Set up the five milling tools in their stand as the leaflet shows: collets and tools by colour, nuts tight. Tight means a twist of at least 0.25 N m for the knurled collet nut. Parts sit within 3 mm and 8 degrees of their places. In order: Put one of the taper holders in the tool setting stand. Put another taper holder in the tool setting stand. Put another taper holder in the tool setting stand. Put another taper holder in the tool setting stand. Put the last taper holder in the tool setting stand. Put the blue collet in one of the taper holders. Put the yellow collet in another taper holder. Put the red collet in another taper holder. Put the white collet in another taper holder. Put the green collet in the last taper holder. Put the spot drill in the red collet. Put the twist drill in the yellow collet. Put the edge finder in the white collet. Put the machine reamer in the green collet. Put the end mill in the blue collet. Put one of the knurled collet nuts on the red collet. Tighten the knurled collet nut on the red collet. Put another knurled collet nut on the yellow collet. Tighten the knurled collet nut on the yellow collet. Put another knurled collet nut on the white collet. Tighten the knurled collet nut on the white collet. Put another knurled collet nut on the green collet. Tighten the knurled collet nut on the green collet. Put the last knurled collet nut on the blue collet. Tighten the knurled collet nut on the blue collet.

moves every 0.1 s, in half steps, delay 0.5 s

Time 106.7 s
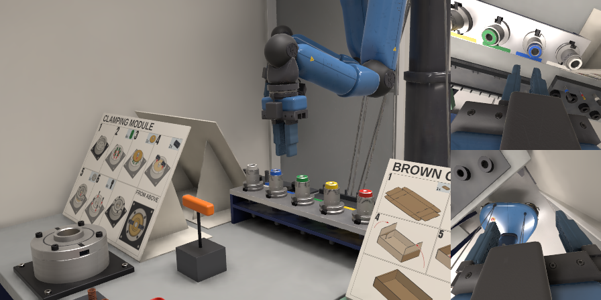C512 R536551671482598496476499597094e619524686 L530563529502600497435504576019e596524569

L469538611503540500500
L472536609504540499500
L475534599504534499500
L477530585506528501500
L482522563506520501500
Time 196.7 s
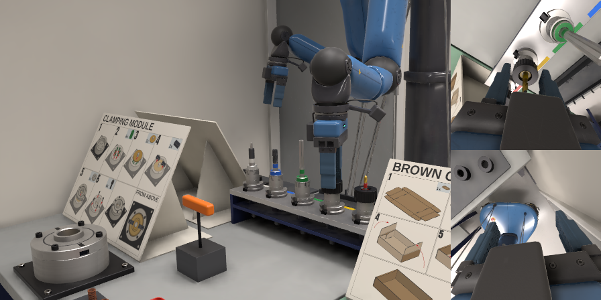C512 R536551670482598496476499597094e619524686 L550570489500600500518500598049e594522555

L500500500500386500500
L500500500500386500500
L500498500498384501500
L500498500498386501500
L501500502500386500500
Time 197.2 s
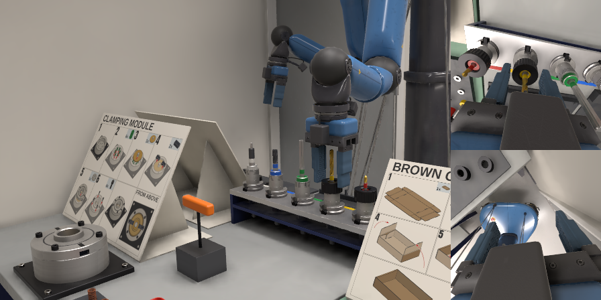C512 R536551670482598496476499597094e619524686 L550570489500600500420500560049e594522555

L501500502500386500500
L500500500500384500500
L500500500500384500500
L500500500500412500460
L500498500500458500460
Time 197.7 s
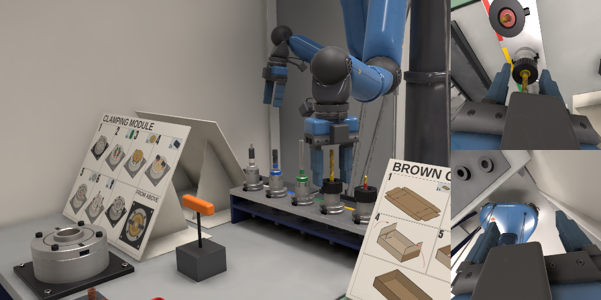C512 R536551670482598496476499597094e619524686 L550570489500600500410500456049e594522555

L500498500500490500460
hold
L500500500500502500460
hold
L500500500500524500500
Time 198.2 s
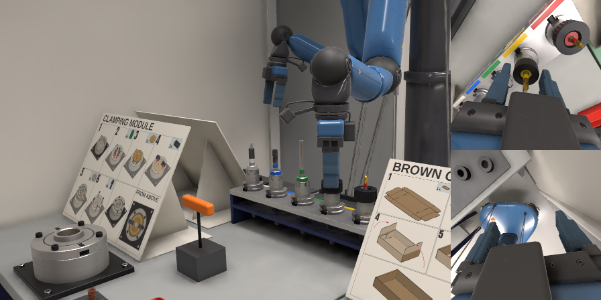C512 R536551670482598496476499597094e619524686 L550570489500600500484500401049e594522555

L500500500500570500500
L500500500500600500500
L500500500500608500500
L500500500500608500500
L500500500500608500500
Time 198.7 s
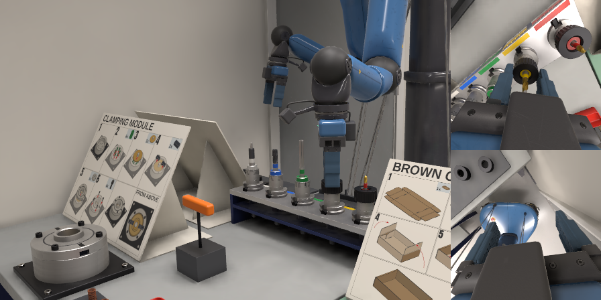C512 R536551670482598496476499597094e619524686 L550570489500600500482500402040e594522555

L500500500500608500500
L500500500500608500500
L498500501500608500500
L498500501500608500500
L498500501500608500500
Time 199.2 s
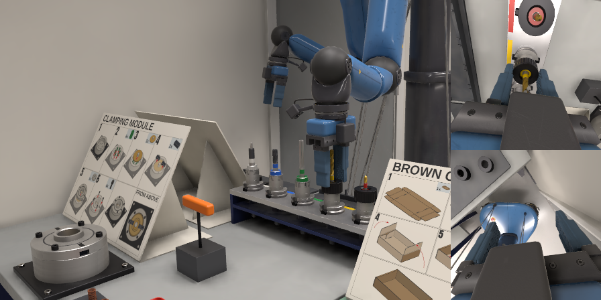C512 R536551670482598496476499597094e619524686 L550570489500600500406500467040e594522555

L498500501500608500500
L498500501502610499500
L498500501502610499500
L498500501500608500500
L498500501500608500500
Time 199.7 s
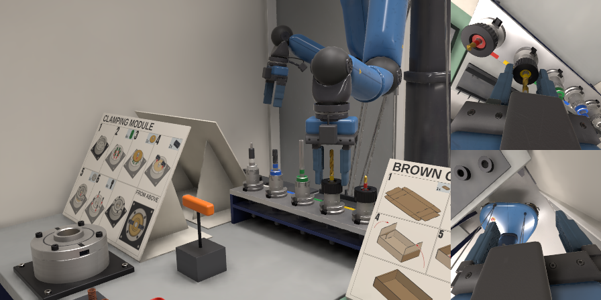C512 R536551670482598496476499597094e619524686 L551570489500600500417500556040e594522555

L498500501500610500500
L498500501501608502500
L498500501501608502500
L498500501500610500500
L498500501500610500500
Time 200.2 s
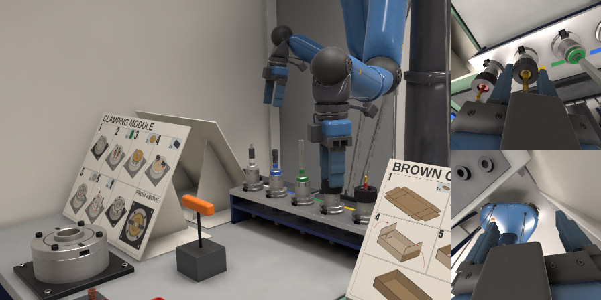C512 R536551670482598496476499597094e619524686 L551570489500600500507500600040e594522555

L498500501500612500500
L500500500500588500500
L499500498500542500500
hold
hold
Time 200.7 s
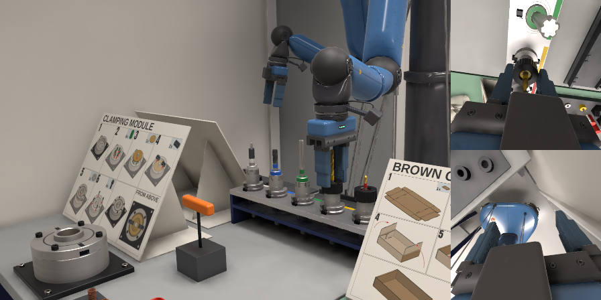C512 R536551670482598496476499597094e619524686 L550570489500600500589500545041e594522555

L500500500500504500508
hold
hold
hold
L500498500
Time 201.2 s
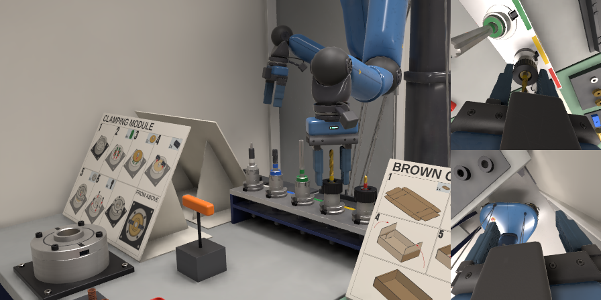C512 R536551671482598496476499597094e619524686 L550570489500600500600500498041e594522555

L500480500
L498458501498500501503
L499434508495492504500
L498420521490478507500
L495424546483454518500
L490442570478430527500
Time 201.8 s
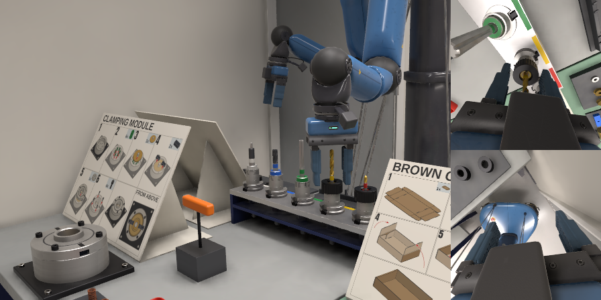C512 R536551670482598496476499597094e619524686 L550569489500600500600500496049e594522555

L485464589484420529500
L481488602494418529500
L475518606506426518500
L472542606516438505500
L471556604520448497500
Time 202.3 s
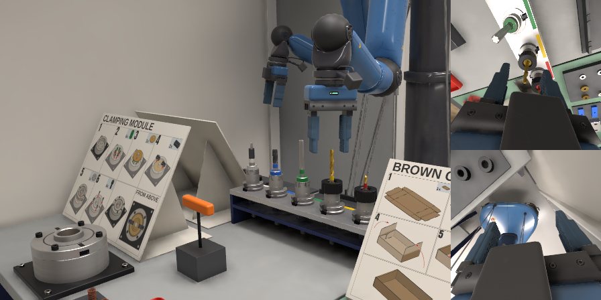C512 R536551670482598496476499597094e619524686 L549551496492599488597511522052e599524565

L473560603521452492500
L471558604517452492500
L472556606512452496500
L472554606510450500500
L471554607510446503500
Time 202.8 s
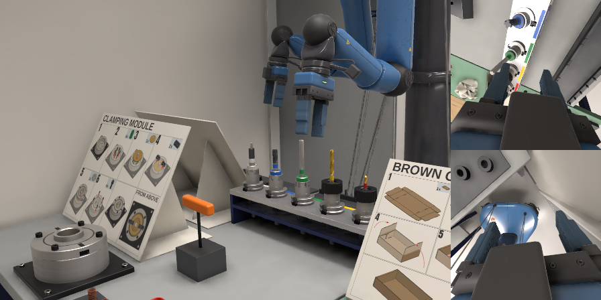C512 R536551671482598496476499597094e619524686 L543553524488597481559522578052e611525578

L468552607511446504500
L469552606511448504500
L471554607510448503500
L472552606510448500500
L476546598510452500500
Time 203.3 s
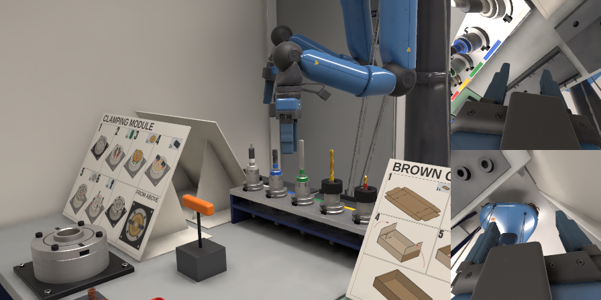C512 R536551671482598496476499597094e619524686 L534569553499599490517510598052e612525576

L478540587507456500500
L484530565506466501500
L491518542503478500500
L497508520503490500500
hold
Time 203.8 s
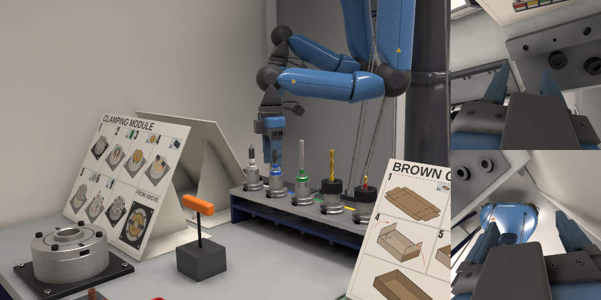C512 R536551670482598496476499597094e619524686 L526583582500600497468503595052e605525576

hold
L500502500500500500500
hold
L501502502
L501514502
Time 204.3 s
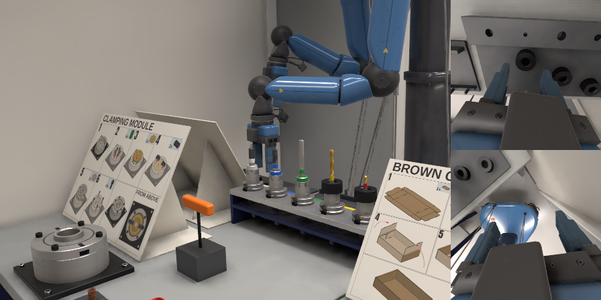C512 R536551671482598496476499597094e619524686 L523588594500600500448500585052e601525577

L503528500
L502542499
L500548500
L500540500
L500528500500500500460
